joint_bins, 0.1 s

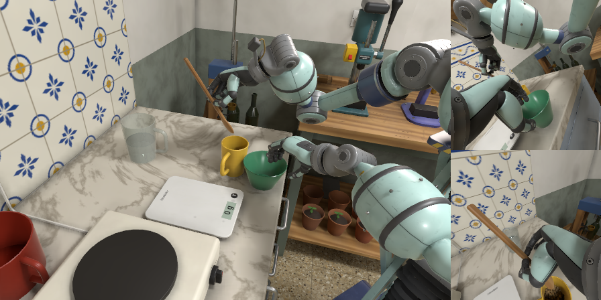R joints 0 48 28 135 23 -108 105, 436 -512 224, 66 7 -75, -1 -99 -10, 2, tips 18 34 107, 20 56 108, 6 45 62, -10 43 56. L joints 67 -7 -93 97 38 -36 33, 312 -336 107, 3 -42 -91, -7 90 -42, 42, tips 15 -18 124, 21 -75 125, 4 -75 125, -12 -76 122. Torso joints 462. Camera 768 108 567, -43 -70 -56, -87 49 5

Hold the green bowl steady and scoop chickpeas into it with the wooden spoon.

128 128 128 128 128 128 128 0 128 127 128 128 129 129 128 128 129 128 128 128 128 128 128 128 128 128 128 110 128 128 128 128 128 128 128 128 128 128 128 128 128
